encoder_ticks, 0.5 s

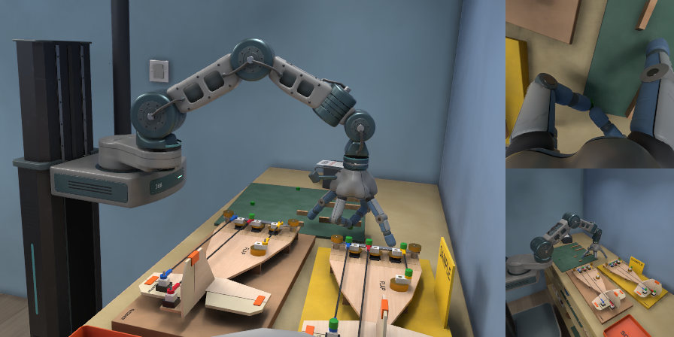R joints 25 -38 51 75 0 54 -54, 677 42 824, 0 0 -100, 39 92 0, 5, tips 0 -11 128, 117 0 144, 0 12 128, -111 0 148. Torso joints 576. Base. Camera 848 -1126 1254, -34 91 -24, 93 35 4
2333,1610,2628,2902,2048,2662,1438,5,0,-11,128,117,0,144,0,12,128,-111,0,148,576,0,0,2048

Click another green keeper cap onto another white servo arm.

2440,1548,2443,3074,2045,2677,1488,0,0,-10,126,108,0,150,0,10,125,-107,0,151,576,0,0,2048
